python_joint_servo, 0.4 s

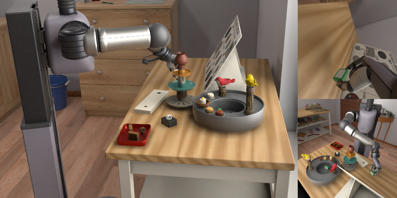R joints 91 1 69 89 -137 -60 51, 502 168 55, 34 -28 -90, 64 77 0, 20, tips 13 17 104, 12 60 105, 5 38 53, -9 36 47. Torso joints 756. Base. Camera 111 -1516 672, 13 91 -39, 99 -16 -5
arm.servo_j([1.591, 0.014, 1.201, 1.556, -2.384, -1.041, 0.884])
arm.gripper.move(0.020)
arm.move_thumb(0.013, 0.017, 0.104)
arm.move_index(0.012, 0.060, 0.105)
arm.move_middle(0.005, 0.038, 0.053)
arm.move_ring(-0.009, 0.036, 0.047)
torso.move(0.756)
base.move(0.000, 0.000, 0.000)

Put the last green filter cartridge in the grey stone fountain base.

arm.servo_j([1.661, 0.114, 1.207, 1.649, -2.349, -1.010, 0.828])
arm.gripper.move(0.004)
arm.move_thumb(0.014, 0.030, 0.102)
arm.move_index(0.014, 0.047, 0.102)
